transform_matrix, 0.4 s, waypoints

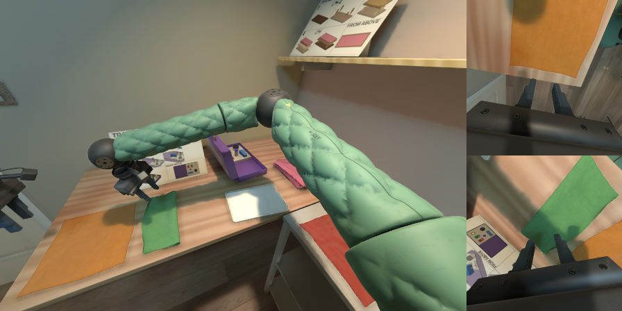R 605 233 109, 17 -26 -95, -90 36 -25, 40. L 500 540 151, 1 0 -100, -98 -17 0, 33. Base. Camera 148 -6 543, 83 -13 -54, -15 -99 1
right matrix: -0.410 -0.897 0.165 0.605 -0.896 0.363 -0.255 0.233 0.169 -0.253 -0.953 0.109; gripper: 0.040
left matrix: 0.173 -0.985 0.005 0.500 -0.985 -0.173 -0.003 0.540 0.004 -0.005 -1.000 0.151; gripper: 0.033
base: 0.000 0.000 0.000

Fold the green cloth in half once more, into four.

right matrix: 0.002 -0.997 0.077 0.662 -0.997 -0.009 -0.083 0.223 0.084 -0.076 -0.994 0.093
left matrix: 0.173 -0.985 0.005 0.500 -0.985 -0.173 -0.004 0.540 0.005 -0.004 -1.000 0.151
